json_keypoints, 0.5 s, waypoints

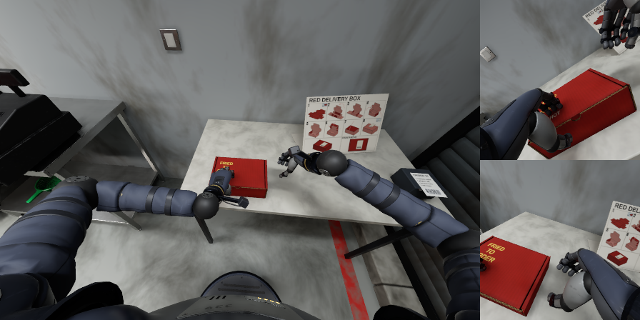R 533 -138 143, 3 41 -91, 100 -5 1, 50, tips 15 15 125, 21 80 125, 4 82 126, -13 80 122, -27 81 109. L 484 66 83, 34 -13 -93, -94 3 -35, 55, tips 15 -14 124, 21 -83 125, 4 -86 125, -13 -83 122, -28 -82 109. Base. Camera 127 3 646, 66 4 -75, 6 -100 0
{"right": {"points": [529.8, -187.4, 252.2, 498.1, -136.0, 142.7, 568.5, -139.5, 143.3], "thumb": [15.4, 15.2, 124.5], "index": [21.2, 79.6, 125.3], "middle": [4.0, 81.7, 125.5], "ring": [-12.6, 80.1, 121.9], "little": [-27.2, 81.5, 109.3]}, "left": {"points": [442.7, 82.5, 194.8, 448.7, 67.6, 70.2, 518.7, 65.3, 96.2], "thumb": [15.2, -14.4, 124.4], "index": [21.0, -82.5, 125.5], "middle": [3.5, -85.8, 125.3], "ring": [-12.6, -82.8, 121.6], "little": [-27.6, -81.6, 109.2]}, "base": [0.0, 0.0, 0.000]}

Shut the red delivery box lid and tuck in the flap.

{"right": {"points": [499.1, -173.1, 274.5, 481.3, -174.2, 153.2, 530.4, -167.6, 156.1], "thumb": [15.0, 25.7, 123.9], "index": [21.3, 69.2, 124.9], "middle": [4.0, 71.0, 125.1], "ring": [-12.7, 70.0, 122.0], "little": [-27.2, 71.9, 109.4]}, "left": {"points": [444.4, 83.4, 222.2, 450.2, 68.9, 97.8, 518.8, 66.2, 122.7], "thumb": [15.2, -13.3, 124.4], "index": [21.0, -82.7, 125.5], "middle": [4.0, -82.2, 125.2], "ring": [-12.7, -82.4, 121.6], "little": [-27.7, -83.2, 109.2]}}
